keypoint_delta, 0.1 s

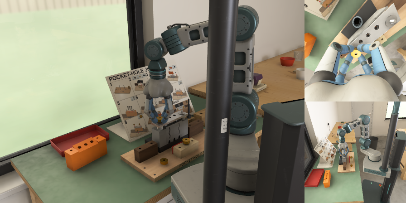R 9 467 997, 0 100 1, 66 0 -75, 23, tips 0 -18 157, 21 0 157, 0 24 157, -21 0 157. Base. Camera 609, -1 37 93, 100 4 0

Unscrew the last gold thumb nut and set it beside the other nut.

R500500500510500490490500512t500510495i484498492m498487495r515498492 B500500500
